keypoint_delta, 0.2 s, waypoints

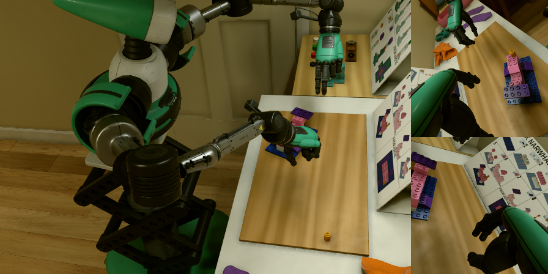R 137 854 889, 1 100 5, 89 -3 45, 26, tips 15 26 125, 24 67 126, 6 67 125, -10 40 65, -22 40 59. L 246 802 1166, 0 100 -1, 25 1 97, 96, tips 16 12 123, 24 -106 124, 6 -106 125, -10 -40 66, -21 -39 59. Base. Camera 1743, -9 64 76, 99 14 0

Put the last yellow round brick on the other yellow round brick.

R512507444499501501504501488t500500500i500500500m500500501r500500500l500500500 L500500500t500500500i500500500r500500500l500500500
